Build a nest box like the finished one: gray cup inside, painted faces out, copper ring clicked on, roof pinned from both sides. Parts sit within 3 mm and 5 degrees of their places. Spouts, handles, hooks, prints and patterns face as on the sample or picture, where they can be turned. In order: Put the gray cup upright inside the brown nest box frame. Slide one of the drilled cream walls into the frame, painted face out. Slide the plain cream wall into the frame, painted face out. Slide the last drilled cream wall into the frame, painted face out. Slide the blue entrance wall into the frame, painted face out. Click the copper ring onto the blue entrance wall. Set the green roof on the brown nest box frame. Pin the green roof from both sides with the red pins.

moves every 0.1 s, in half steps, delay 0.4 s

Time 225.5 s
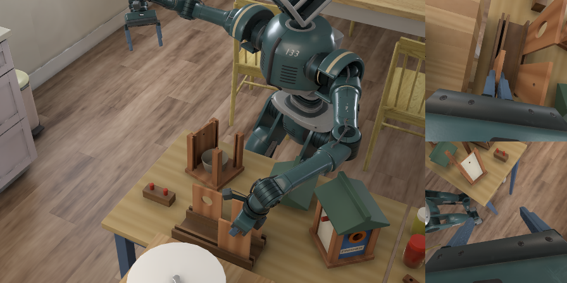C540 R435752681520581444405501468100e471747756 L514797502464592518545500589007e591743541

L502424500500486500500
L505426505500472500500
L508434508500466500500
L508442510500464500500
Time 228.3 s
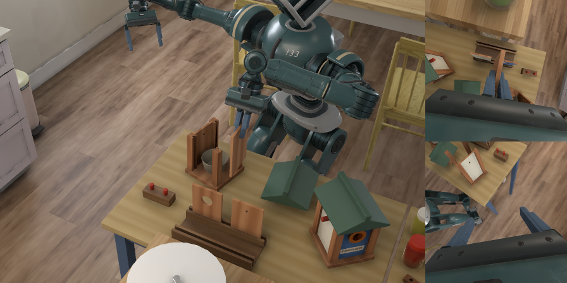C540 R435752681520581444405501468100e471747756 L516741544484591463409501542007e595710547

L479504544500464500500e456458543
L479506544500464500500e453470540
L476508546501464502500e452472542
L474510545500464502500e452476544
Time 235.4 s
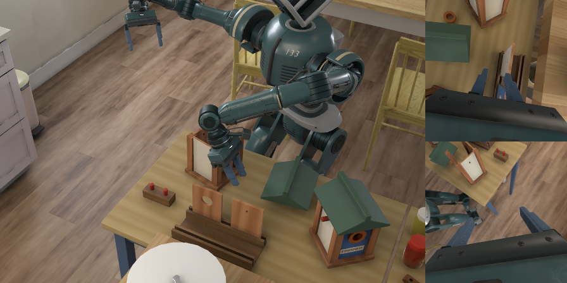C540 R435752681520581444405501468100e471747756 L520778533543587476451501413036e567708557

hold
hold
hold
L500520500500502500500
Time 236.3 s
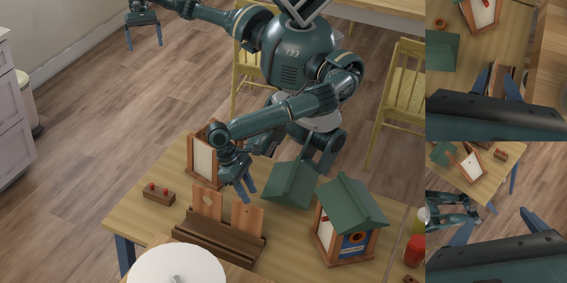C540 R435752681520581444405501468100e471747756 L526781521545586477455500411036e572713552

L500516500
L500504500
hold
L500500500500502500464
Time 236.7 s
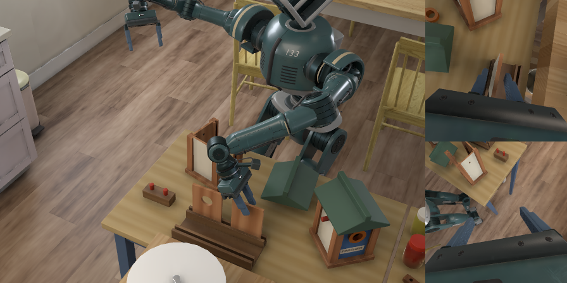C540 R435752681520581444405501467100e471747756 L527794521545586477455500411036e571721550

hold
hold
hold
hold
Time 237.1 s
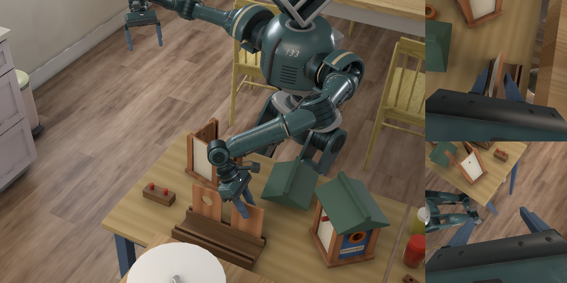C540 R435752681520581444405501468100e471747756 L527796521545586477455500411036e571722550

hold
hold
hold
hold
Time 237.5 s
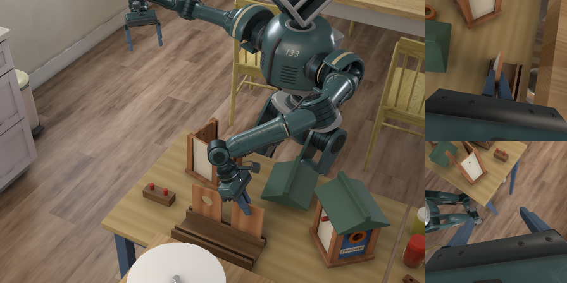C540 R435752681520581444405501468100e471747756 L527796521545586477454500411007e571722550

hold
L500478500
L500454500
L500436502
L499432504500502500500
L496444516500514500500
L493458527500528500500
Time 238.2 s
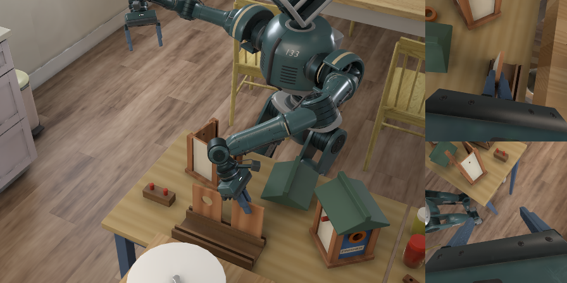C540 R435752681520581444405501468100e471747756 L527792520545586477454500411007e571721550

L491468537500536500500
L489474545500538500500
L488476547500536500500
L488478547500536498500
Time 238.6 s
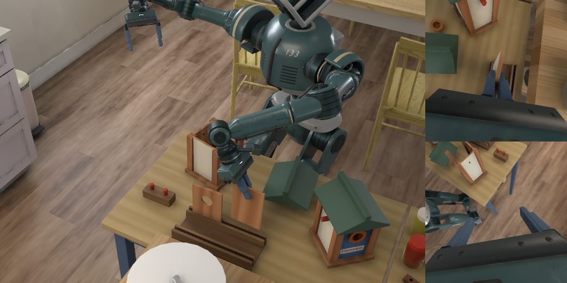C540 R435752681520581444405501468100e471747756 L526779523543586473447500415007e574715551

L488478547500538498500
L488478549500538500500
L488478549500536500500e512476509
L488478549502536500500e510476511
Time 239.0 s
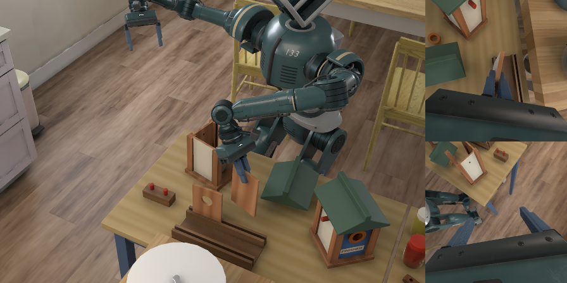C540 R435752681520581444405501467100e471747756 L523773533533586462425500433007e578708552

L488478549502538500500
L488480549500538500500
L488480549500536500500
L485478550500536500500
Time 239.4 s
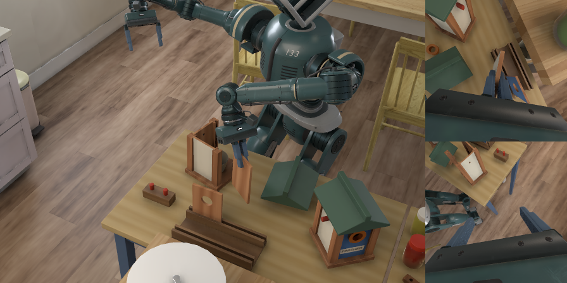C540 R435752681520581444405501467100e471747756 L521768544521586454409500458007e580704554

L485478550500538500500
L487480550500538500500
L487478550500536500500
L485478550502536500500
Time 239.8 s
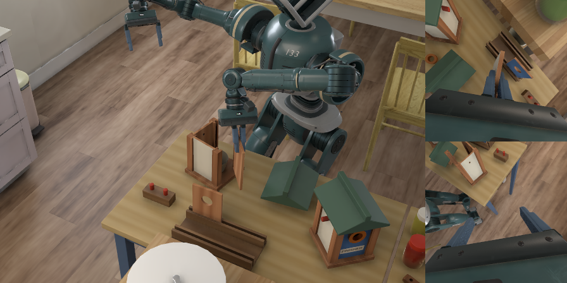C540 R435752681520581444405501468100e471747756 L518764555507586450401500486007e582700555

L485480550502538500500
L487480550500538500500e503484511
L489480553500536500500
L488480555500536500500
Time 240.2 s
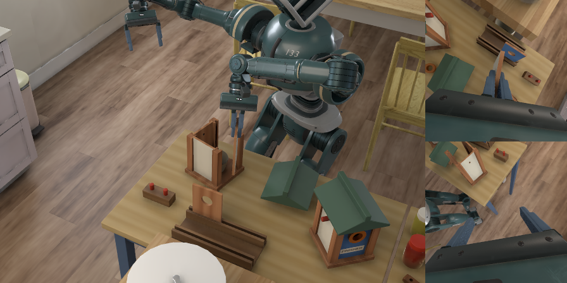C540 R435752681520581444405501467100e471747756 L515759566492586450401500515007e583697557

L487482552500538500500
L487486550500536500500
L490496539500526500500
L494502525500518500500
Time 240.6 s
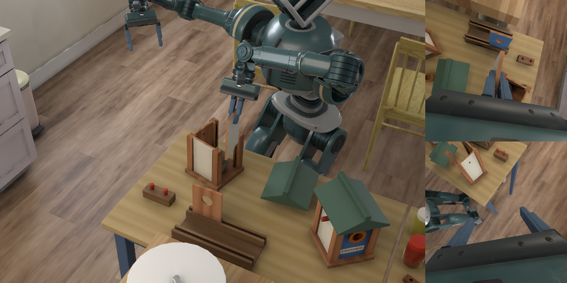C540 R435752681520581444405501467100e471747756 L512754578478586454410500543007e583694559

L497502512
hold
hold
L500504500500502498500
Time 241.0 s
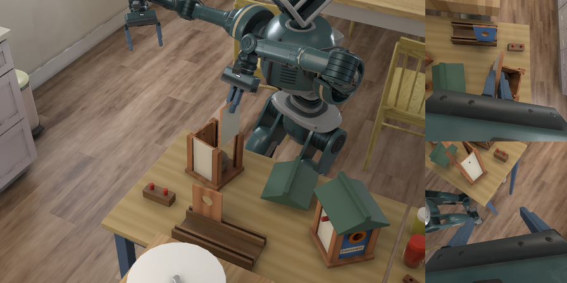C540 R435752681520581444405501468100e471747756 L509752588468586460422500563007e582693560

L500508500
L498510500
L500510500
L500510500
L500510500
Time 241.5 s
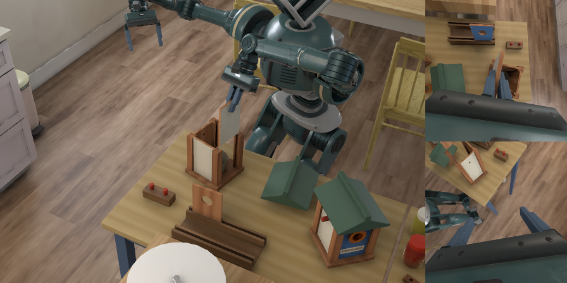C540 R435752681520581444405501468100e471747756 L509753589468586462424500565007e582693560

L500510500
L500510500
L500506500
L500502500
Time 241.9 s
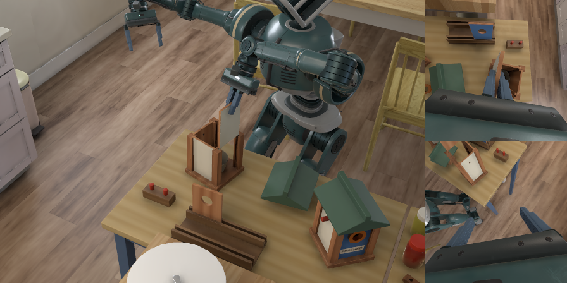C540 R435752681520581444405501468100e471747756 L509755589468587462424500565007e581694559

hold
hold
L500520500
L500540500502500500500
